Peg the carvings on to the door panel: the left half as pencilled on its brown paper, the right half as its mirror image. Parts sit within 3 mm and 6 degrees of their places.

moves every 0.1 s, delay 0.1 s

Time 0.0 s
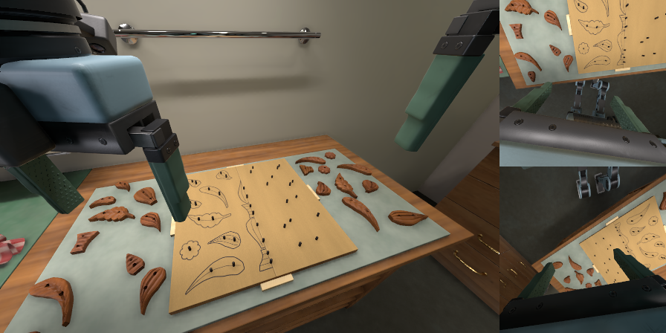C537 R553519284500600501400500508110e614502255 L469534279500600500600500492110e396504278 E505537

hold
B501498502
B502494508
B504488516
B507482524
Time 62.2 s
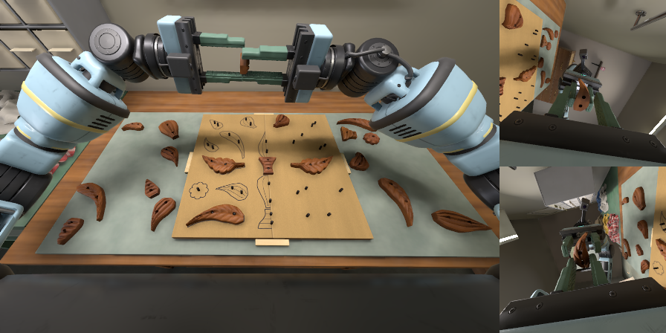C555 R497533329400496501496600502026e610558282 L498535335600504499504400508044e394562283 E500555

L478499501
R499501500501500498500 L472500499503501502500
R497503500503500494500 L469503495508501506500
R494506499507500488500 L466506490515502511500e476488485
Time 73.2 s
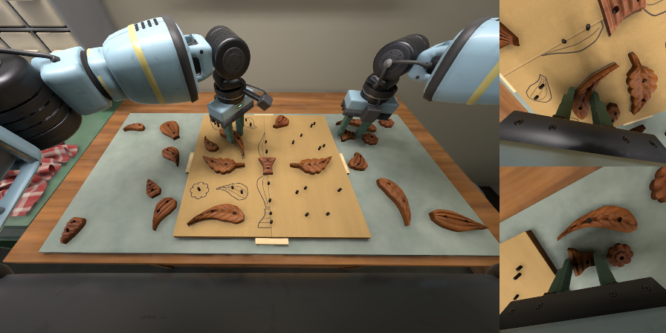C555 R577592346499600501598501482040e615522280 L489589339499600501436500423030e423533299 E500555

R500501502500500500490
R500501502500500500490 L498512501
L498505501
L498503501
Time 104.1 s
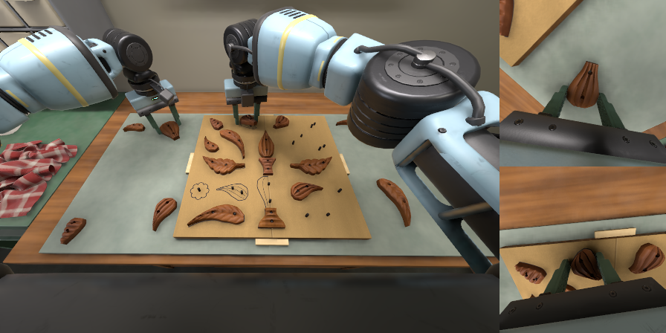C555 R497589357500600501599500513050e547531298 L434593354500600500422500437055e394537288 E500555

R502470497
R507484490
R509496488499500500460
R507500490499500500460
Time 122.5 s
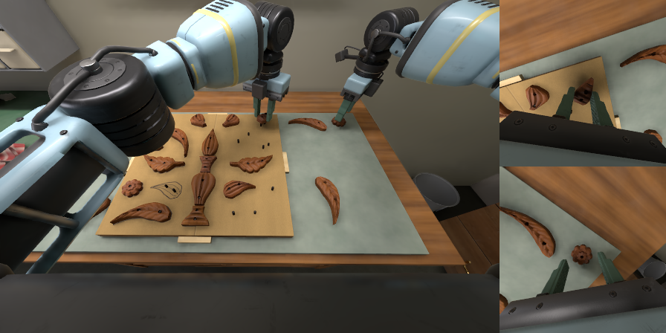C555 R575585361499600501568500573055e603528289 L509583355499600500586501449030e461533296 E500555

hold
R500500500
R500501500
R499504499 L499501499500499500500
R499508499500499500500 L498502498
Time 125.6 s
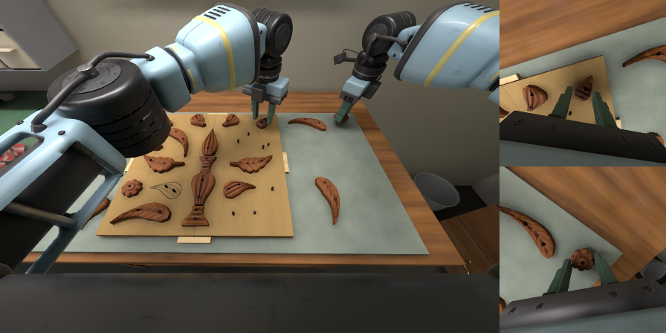C555 R574585361499600501567500574042e603528289 L508584354499600500587501451038e457534297 E500555

R481489481500497500500 L470494480e448495506
R478494477499496500500 L463497476499501500500e442499502
R474497473499495500500 L457498471499502500500e437500497
R471500469500495500500 L453500468500502500500e437501493
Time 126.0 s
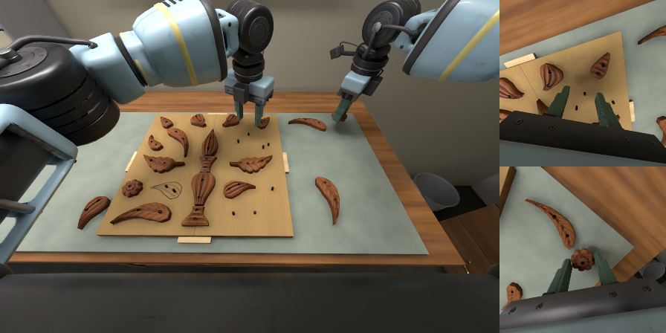C555 R567580353500600501564500577042e607524286 L496580346499600500586501449048e436531299 E500555

R469500467500495500500 L449500466500502500500e436501487
R469500466499495501500 L448500465499502500500e439501482
R469500467499495501500 L449500466e443502478
R469501466500495500500e497494501 L448501465499502500500e445502474
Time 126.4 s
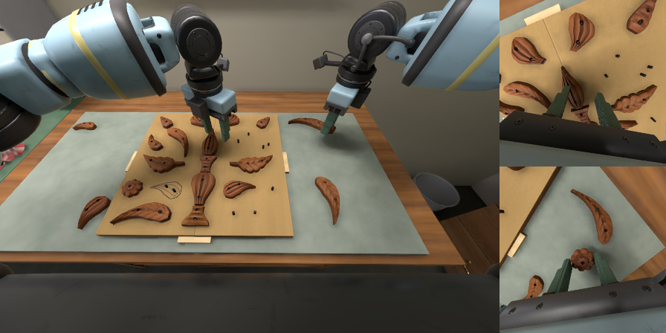C555 R553580338500600501558500582042e609522284 L475580331499600501585501447048e408531294 E500555

R468500467500495500500e494492502 L448500465
R468499467500495500500 L448499465499502500500
R468500466499495500500 L448501465499502501500
R469500467499495500500 L449501466499502501500
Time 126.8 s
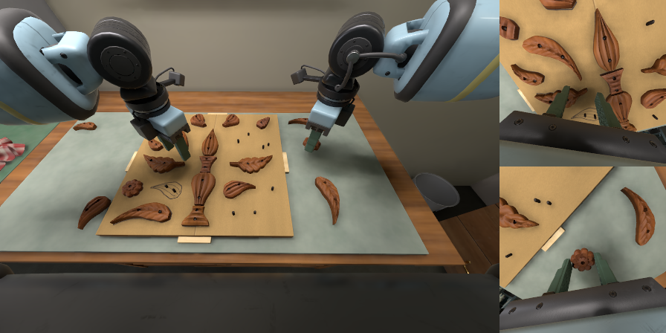C555 R539580323500600501551499586042e607520285 L452580316500600500583500444048e384532280 E500555

R469500467500495500500 L449500466
R469500467500495501500 L449500467500502500500
R470501468499495501500e480494508 L450502468
R472502471499495500500 L455504470499502501500
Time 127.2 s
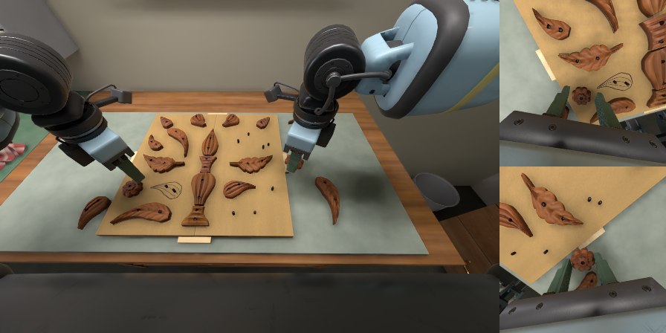C555 R525580308499600501544499590042e600518288 L430580300500600500582500442048e366535259 E500555

R478503476500496500500 L464507476
R484504482500497500500 L473509482
R490504489 L484510489
R495504495 L492509494500501500500
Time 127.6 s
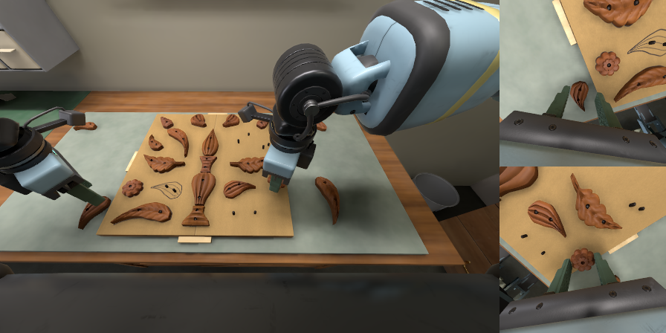C555 R515581298500600501539499592042e592517291 L413583289499600500580500441048e357537238 E500555

R499503499 L497506498
R500502500 L499503500
hold
hold
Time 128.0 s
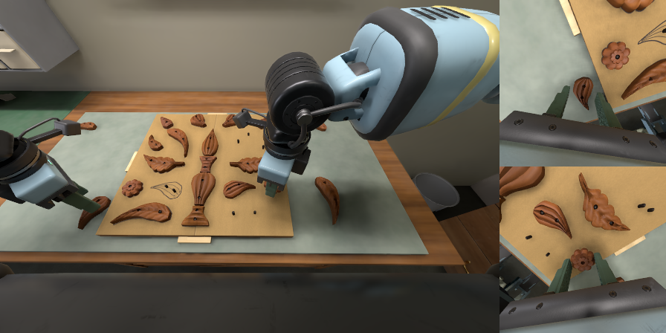C555 R514583296499600501538500592042e590517292 L411586288499600500580500440048e356538235 E500555

R500501500 L500501500
R500502500 L500505500500499500500
R500503500500499500500 L500509500
R500504500 L500510500
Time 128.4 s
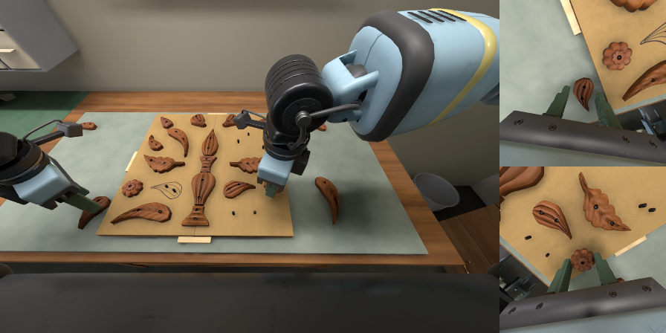C555 R514583296500600500538500592042e590517292 L411588288499600499580500440048e356538235 E500555

R500505500 L500510500
R500506500 L500509500
R499507500 L500506500
R500510500 L500503500
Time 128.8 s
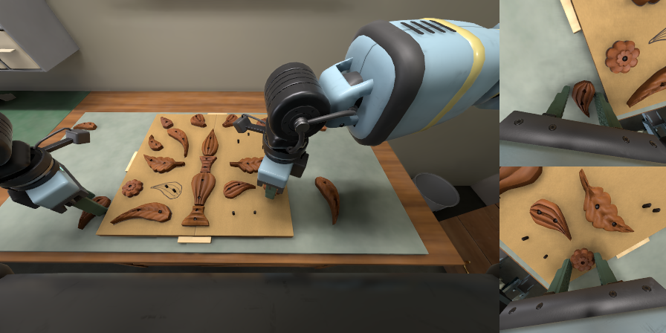C555 R514585296499600501538500593042e590519293 L411592288499600499580500441048e356539234 E500555

R500515500 L500502500500500500460
R500516500 L500501501500500500460
R500515500 L500500501500500500460
R500516500 L500500501500500500490
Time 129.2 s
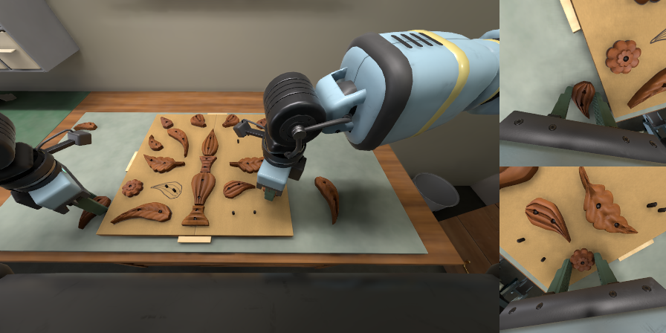C555 R513588297499600501538499593043e590520293 L411593288499600500580501441038e356539235 E500555

L500501501500500500490
R500508499 L500501501500500500490
R500503499e501499500
R500502499e500498500
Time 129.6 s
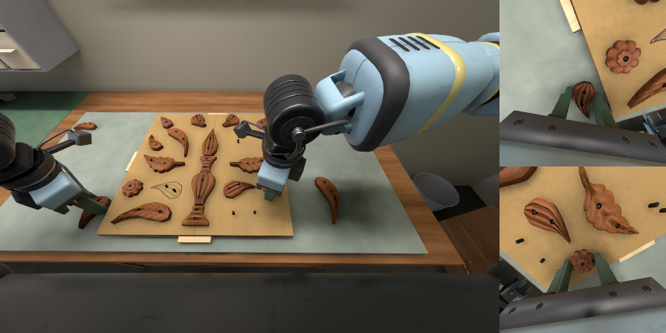C555 R513589296499600501538500593043e590521293 L411593288499600500580501440038e356539234 E500555

Re499498500
hold
hold
hold
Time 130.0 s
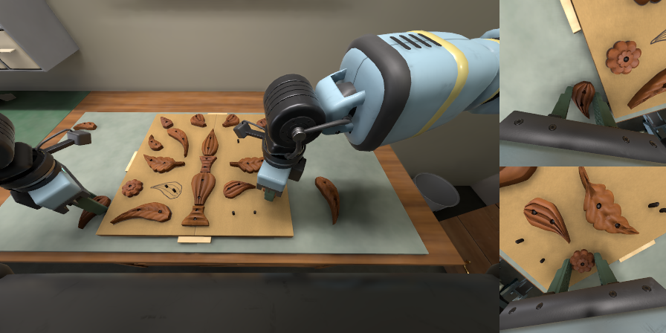C555 R514589296499600501538500593042e590520293 L411592288499600500580501441038e356539234 E500555

hold
R500502499500500500510
R500502499500500500508
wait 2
R500495500 L500494500
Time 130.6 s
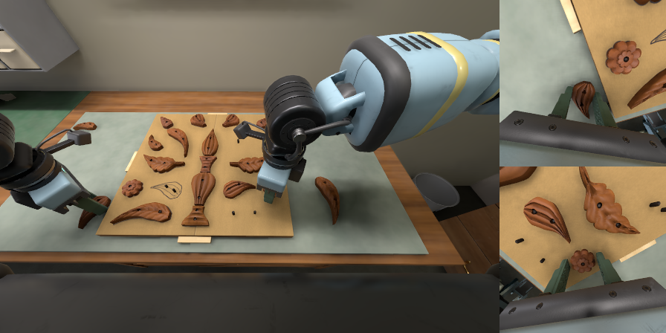C555 R514589296499600501538500593050e590520293 L411592288499600500580501441038e356539234 E500555

R500485500 L500483500
R503480500500502500500 L503476501500503500500
R508484501500505500500 L509477501499509500500
R514489501500509500500 L517483503499518500500e505493520
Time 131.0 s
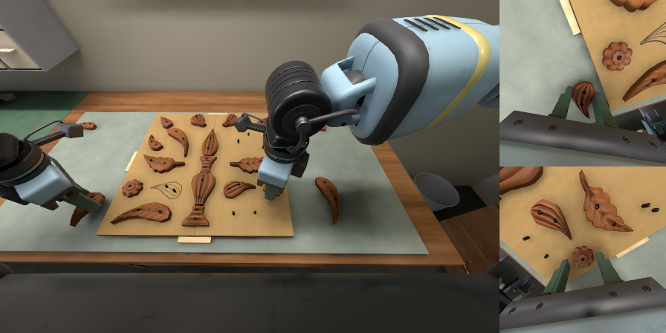C555 R514584296499600501539500592050e591517292 L412586288499600500579501439038e356538235 E500555

R522493501500514500500 L526489506500526500500e509493528
R528496501500518500500 L533494508500534500500e512494535
R532499500500520500500 L538498508500539500500e515495538
R533500500500521500500 L540500508500540500500
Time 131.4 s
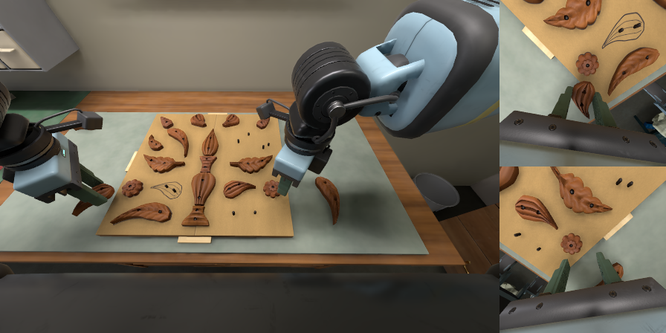C555 R523580296499600501557500582050e600515288 L422580290499600499550500414038e360535247 E500555

R534500501500522500500 L541500508500541500500
R533501501499522500500 L539501509500540499500
R531502501499520500500e525500480 L537501508500538499500
R527505500500518499500e520501483 L533503507500534500500
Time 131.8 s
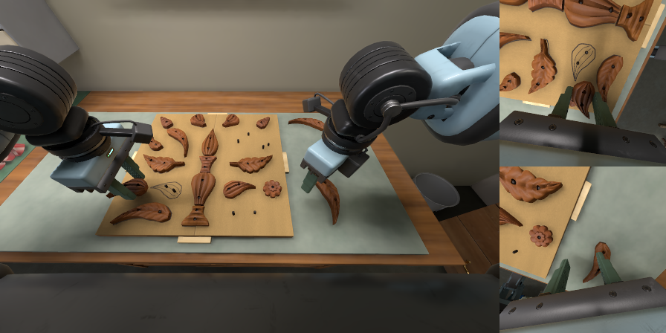C555 R538580297499600501581501559050e613517279 L440580294499600500491500400038e370534265 E500555

R521508500500514499500 L526504506501527500500
R515510500500509500500 L518505504500519499500
R509510500500506500500 L510505502500511499500e508498507
R504508500 L504504501500504500500e503499503
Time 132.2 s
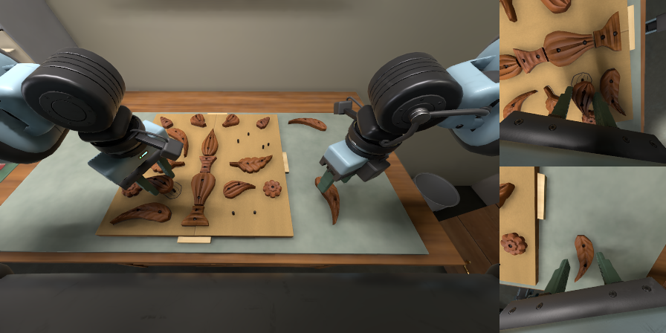C555 R548583297499600501592500540050e621519273 L452582297499600500450499414038e379535275 E500555

L501502500e500502501
R500502500 L500501500500500500500e500501500
hold
hold
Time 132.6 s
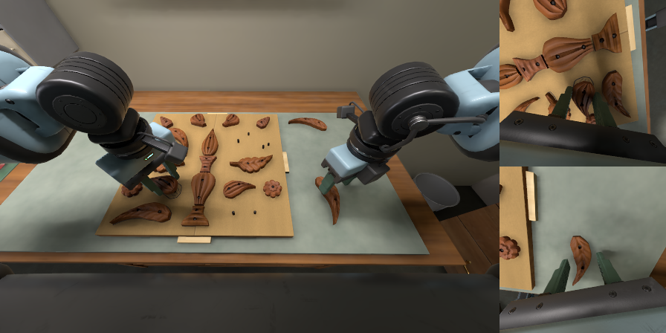C555 R549586297499600501592500538050e622520273 L453583297499600500446500416038e380535276 E500555

hold
hold
R500504500 L501502500
R499508500 L501503500
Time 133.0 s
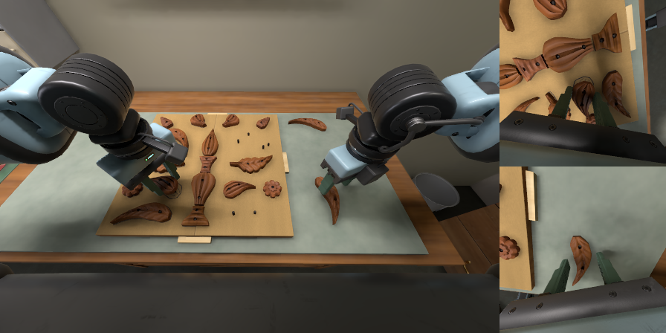C555 R549586297499600501592500538050e622520273 L453584297499600500447500415038e380535276 E500555

R499511500 L500504500500501500500
R500511500 L500504500
R500509500 L500506500
R500506500 L500507500
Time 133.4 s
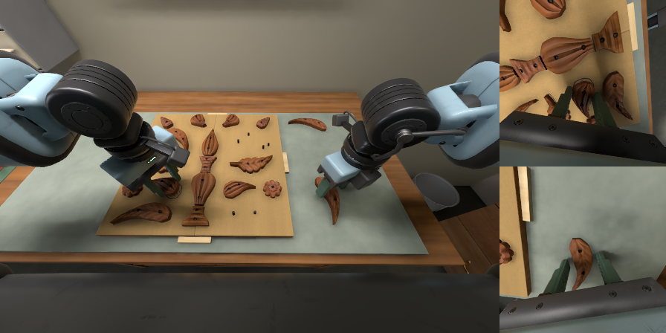C555 R549591297499600501592500538050e622522274 L453585297499600500446499416038e380536276 E500555

L500510500
R500501500500500500460 L500513500
R500501500500500500460 L500513500
R500501500500500500460 L500513500
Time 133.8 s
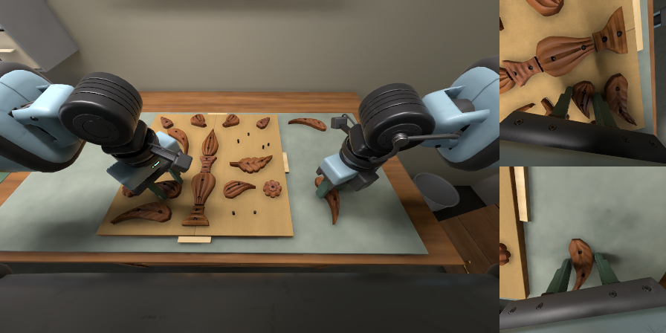C555 R549592297499600501592500538038e621523274 L453589297499600500446500416038e380538276 E500555

R500501501500500500490 L500514500
R500501501500500500490 L500513500
R500501501500500500490 L500508500
L500504500
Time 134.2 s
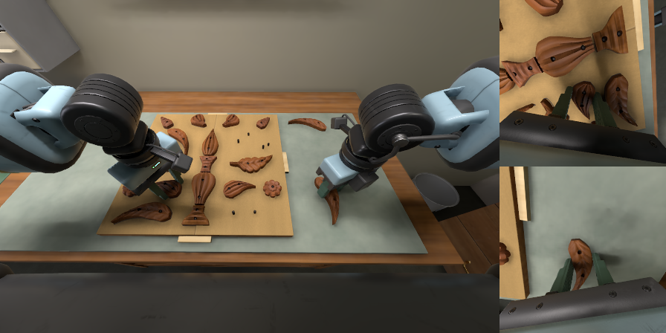C555 R549592297499600501592500538036e621523274 L453589297499600501445500416038e380538277 E500555

L500503500
hold
L500502500
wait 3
L500502500500499500510
L500502500500499500508
hold
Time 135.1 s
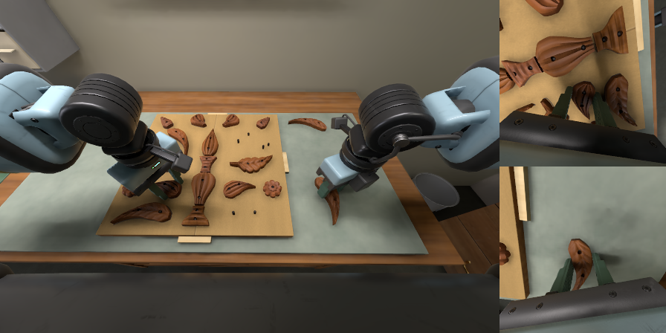C555 R549592297499600501592500538036e621523274 L453589297499600501446500416039e380538276 E500555

hold
R500495501 L500495500
R500484501 L500485500
R498477500500498500500 L497480503500497500500
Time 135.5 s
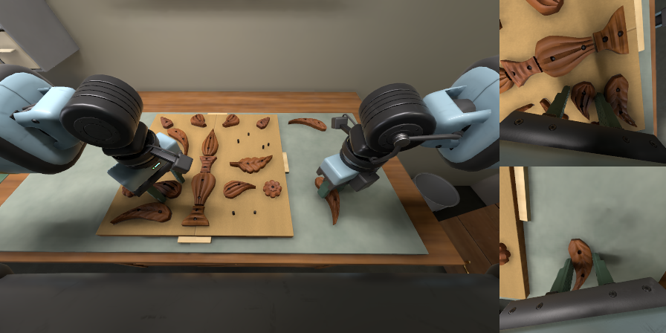C555 R549591297499600501592500538036e622523274 L453589297499600501446500416046e380538276 E500555

R493477498500495500500e495486500 L491483506500490500500e497490495
R487482497500491500500 L483489512500480500494e492492491
R480488495500485500500 L475493518500470500500e488496487
R474494493500481500500 L469497522500463500500e487499485
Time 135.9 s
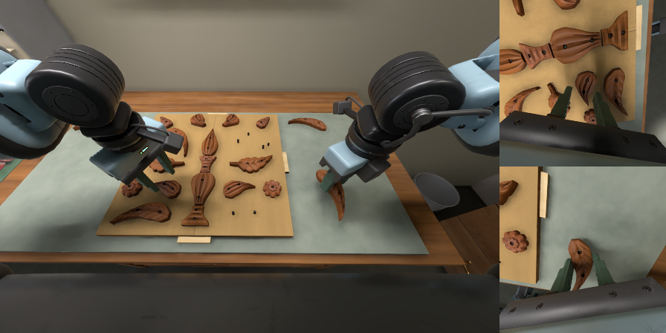C555 R546581296499600501589500545036e619517274 L449581300499600501461500408040e377534274 E500555

R471498492500479500500 L465499525500457500500e485500483
R469500492500478500500 L462500527500454500500e488500485
R469500492500478500500 L462500528500454500500e490500487
R470500492500477500500 L462500527500454500500e492500489
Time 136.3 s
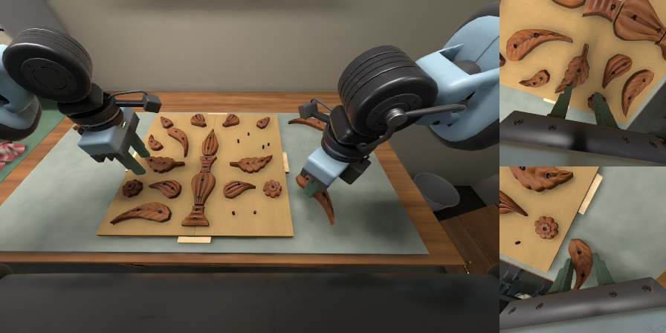C555 R533580293500600501571500571036e609515282 L434580310499600500523500403040e372534267 E500555

R470500492500477501500 L463501527500454500500
R470501491500478501500 L463501527500454500500
R469500492500478500500 L462500527500454501500
R469500492500478500500 L462500527500454501500
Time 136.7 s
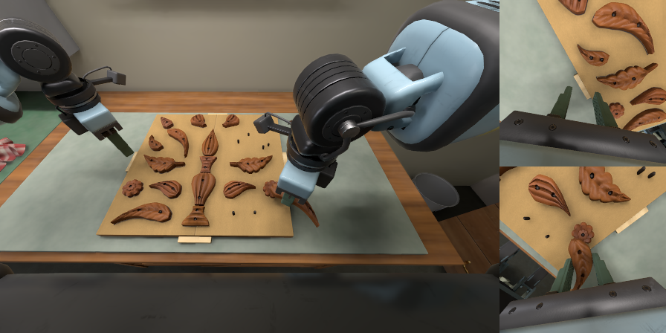C555 R520580289499600501542500591036e597515289 L417581322500600499581500442040e369535264 E500555

R470500491500477500500 L463500528501454500500e502497503
R471500492500478500500 L462500528501454500500e503495504
R472501493500479500500 L463499527501455501500
R475502493500481501500 L462500528500454501500
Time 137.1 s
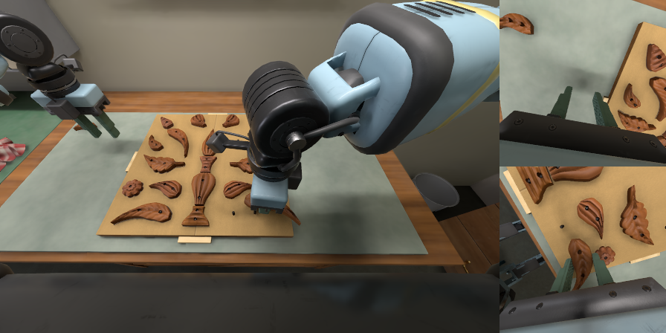C555 R506581285500600501509499600036e583515294 L400581334500600499600500509040e370534264 E500555

R480504495500486501500 L462501527500454500500
R486505496500490500500 L464501527501455500500
R492504498500494500500 L465502526501457501500
R497503499 L470505523500463501500
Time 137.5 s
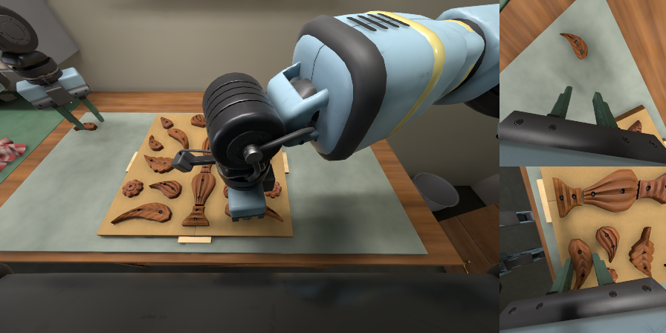C555 R497582283499600501485499599036e573517296 L383581346500600499570501572040e374535270 E500555

R500502500 L476508519500470501500e518499517
R500502500e500499499 L484510513501479500500e513500513
Re500496499 L490509508501488500500
R500500500500499500500 L496508503501495501500
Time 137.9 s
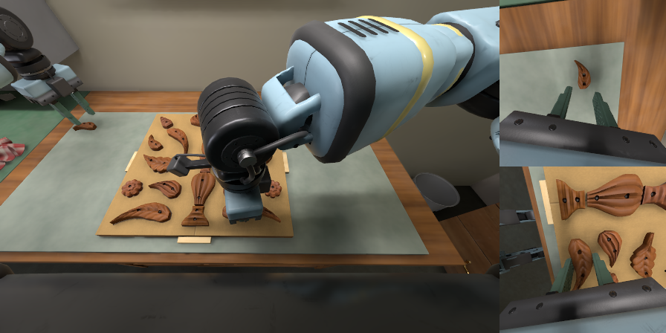C555 R496583282499600501484499599036e572517296 L372584354500600499529501596040e382534278 E500555

L499505501
L500502501500500500500
hold
hold
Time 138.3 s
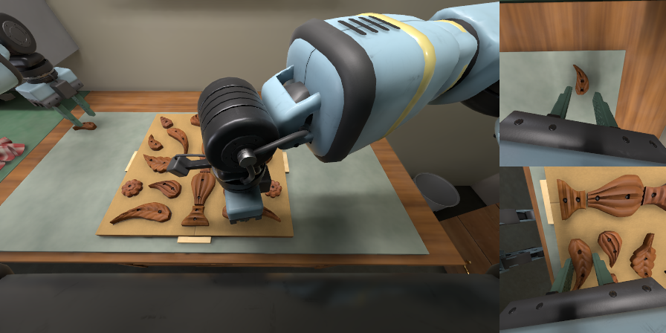C555 R496583282499600501483499598036e572517296 L371586355500600500525500597040e382535279 E500555

hold
R500500499500501500500 L500504498
R500501499 L500508498500501500500
R500503499 L500510499
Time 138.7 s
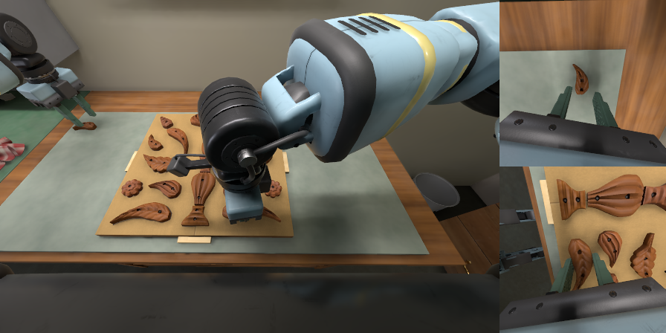C555 R496583282499600500483499599036e572517296 L371587354500600500525501597040e382536278 E500555

R500505500 L501511499
R500506500 L501509500
R500507500 L500506500
R500510500 L500503500
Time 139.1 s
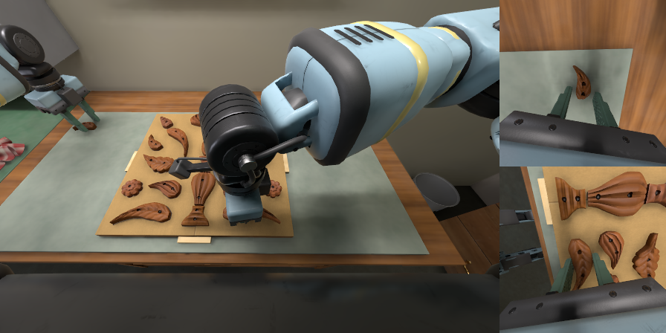C555 R496585282499600501484499599036e572518296 L371591354500600499526501597040e382538278 E500555

R500514500 L500502500500500500460
R500518500
R500520500
R501516500
